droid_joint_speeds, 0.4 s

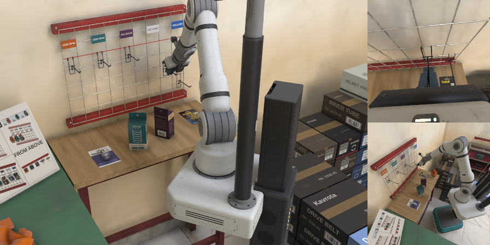R joints 56 29 106 -110 -14 -84, 472 -514 236, 54 -39 -75, -59 -81 -1, 3. Torso joints 579. Camera -337 1201 1018, 35 -80 -48, -92 -39 -1

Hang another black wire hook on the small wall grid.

[-0.15, -0.31, -0.19, -1.45, -0.30, 1.61, 1.00, 0.000]
